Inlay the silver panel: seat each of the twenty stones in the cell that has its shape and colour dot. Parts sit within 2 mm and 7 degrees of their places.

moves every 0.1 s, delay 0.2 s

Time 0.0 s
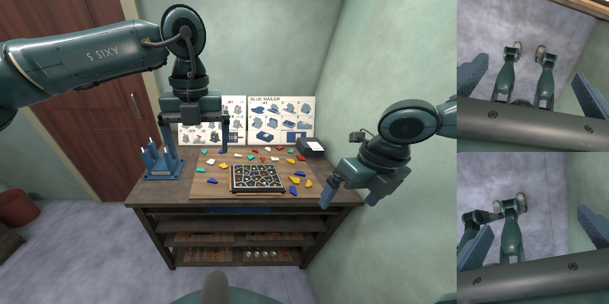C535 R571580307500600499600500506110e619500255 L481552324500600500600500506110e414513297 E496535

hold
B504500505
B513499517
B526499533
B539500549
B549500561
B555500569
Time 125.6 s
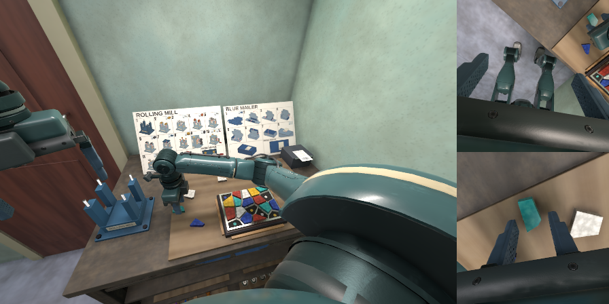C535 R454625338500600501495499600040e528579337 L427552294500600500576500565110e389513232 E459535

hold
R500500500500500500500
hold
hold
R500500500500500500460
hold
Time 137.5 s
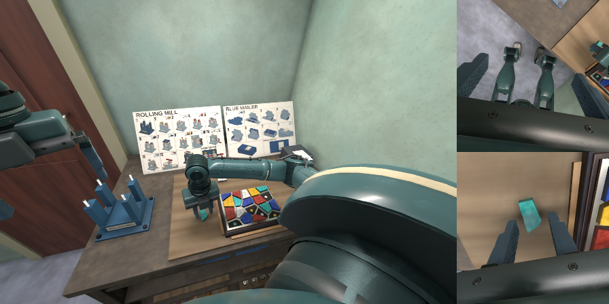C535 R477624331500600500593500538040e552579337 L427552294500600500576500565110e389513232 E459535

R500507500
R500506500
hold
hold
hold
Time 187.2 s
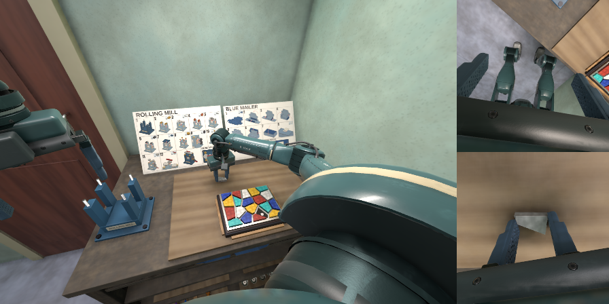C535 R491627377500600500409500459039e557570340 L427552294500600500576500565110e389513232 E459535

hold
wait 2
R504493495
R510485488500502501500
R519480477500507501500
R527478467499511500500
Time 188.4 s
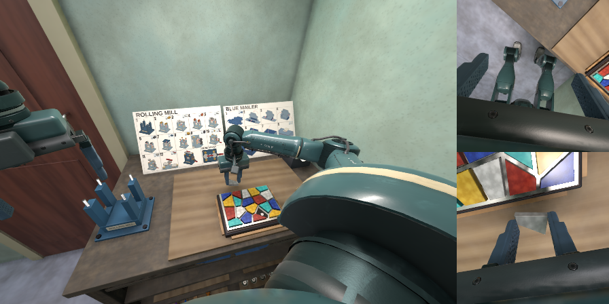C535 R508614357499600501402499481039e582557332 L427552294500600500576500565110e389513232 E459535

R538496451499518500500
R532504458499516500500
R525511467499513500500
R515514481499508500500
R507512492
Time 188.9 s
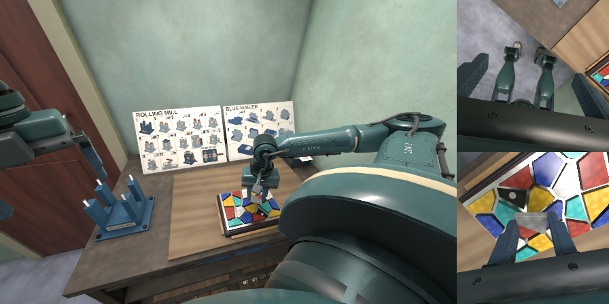C535 R526612333499600500401499512039e598535319 L427552294500600500576500565110e389513232 E459535

R502507498500501500500
hold
hold
R499504500
R499508501500501500500
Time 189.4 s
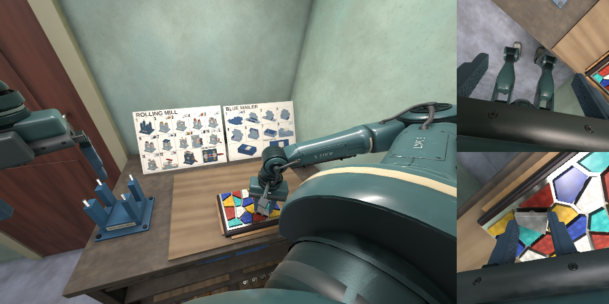C535 R529616329499600500401499517039e598533318 L427552294500600500576500565110e389513232 E459535

R500508501
R501505501
hold
R500501499
hold
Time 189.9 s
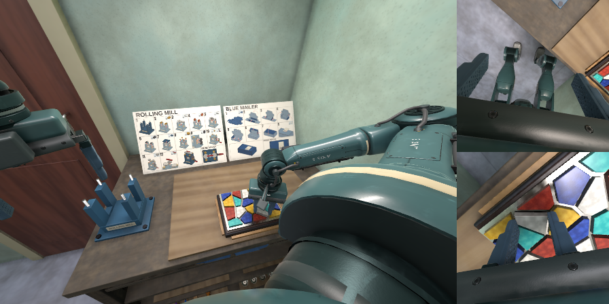C535 R529619330499600500402499518039e598535319 L427552294500600500576500565110e389513232 E459535

hold
R500500500500500500510
R500500500500500500507
hold
hold
R500499500
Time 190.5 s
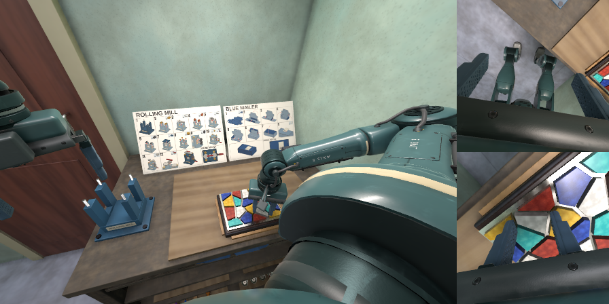C535 R529619329499600500402499518046e598535319 L427552294500600500576500565110e389513232 E459535

R500496500
R500496500
hold
hold
R500500501500500500472
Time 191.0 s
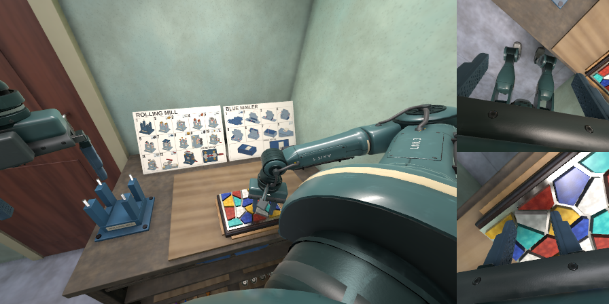C535 R529618329499600500402499518046e598534319 L427552294500600500576500565110e389513232 E459535

R500501500
hold
R500504499
R500511500
R500516500
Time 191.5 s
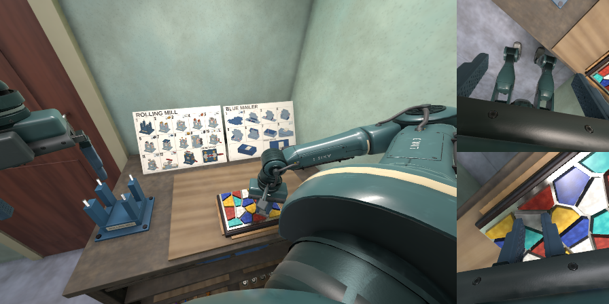C535 R528619329499600500402499518018e598535319 L427552294500600500576500565110e389513232 E459535

R500509500
R500503500499500500500
R500501500
hold
hold
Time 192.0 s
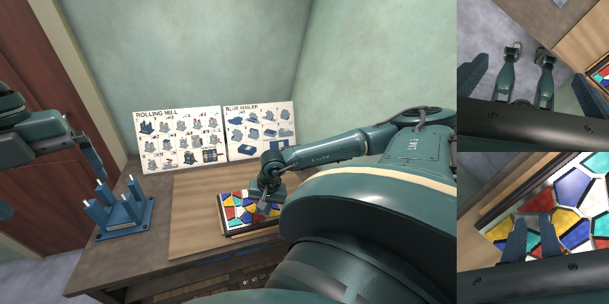C535 R528619329500600500402500518018e598535320 L427552294500600500576500565110e389513232 E459535

hold
R500494500500500500540
R501485501500502500540
R504474504500509500540
R507466508500517500540
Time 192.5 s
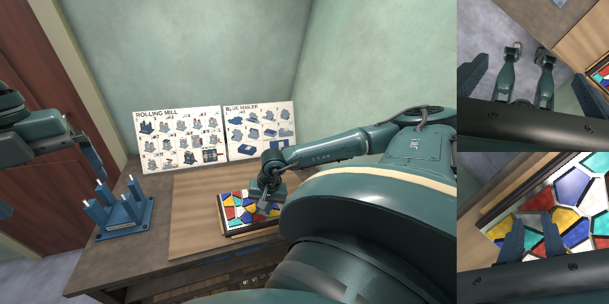C535 R529617329500600500402500518033e598534319 L427552294500600500576500565110e389513232 E459535

R511460513500526500540
R513457516500532500540e511480479
R515455518500534500540
R514457517500533500540
R513462515500530500532
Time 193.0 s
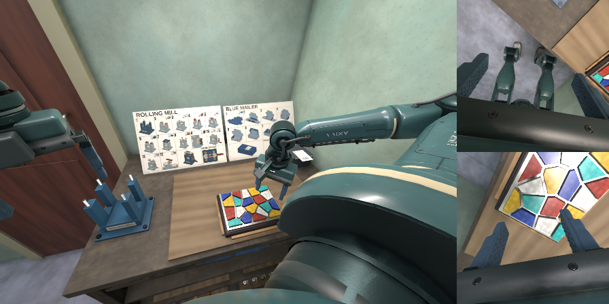C535 R534596336500600500420500561078e603523309 L427552294500600500576500565110e389513232 E459535

R510470512500524500500
R507479509500516500500
R504488505499510500500
R502495502
R500499501500501500500
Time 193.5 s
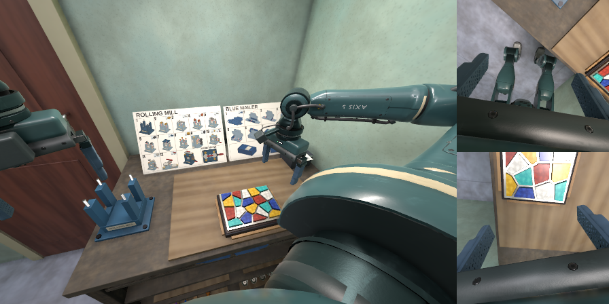C535 R539582342500600500450500587110e604519304 L427552294500600500576500565110e389513232 E459535

R500500500
hold
hold
hold
hold
hold
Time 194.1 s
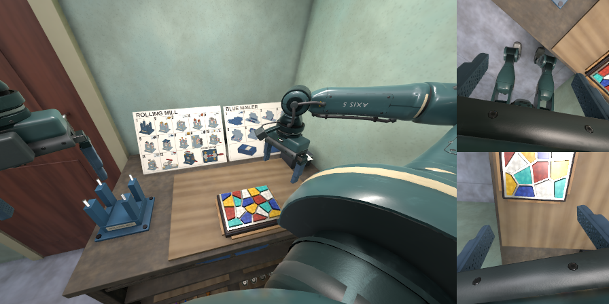C535 R539581342500600500450500587110e604519304 L427552294500600500576500565110e389513232 E459535

hold
hold
hold
hold
hold
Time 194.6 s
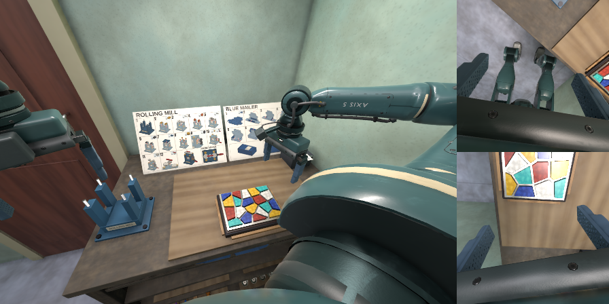C535 R539581342500600500450500587110e604519304 L427552294500600500576500565110e389513232 E459535

done
